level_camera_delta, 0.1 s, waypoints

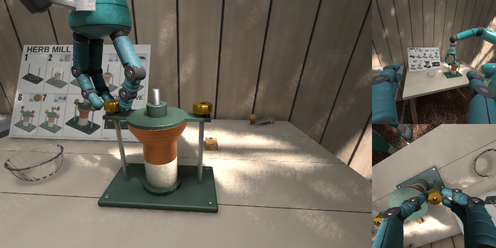R -113 64 250, 0 100 -2, -89 1 45, 30, tips 0 -24 145, 12 23 146, -12 23 147. L -456 -140 -161, 35 10 93, 94 0 -35, 126, tips 0 75 145, 12 -74 147, -12 -74 147. Base. Head -26 23. Camera 235, 0 39 92, 100 0 0

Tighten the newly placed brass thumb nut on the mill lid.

R500500500500468501500t500500500i500499500m500499500 L500500501500500500500 B500500500 E501500
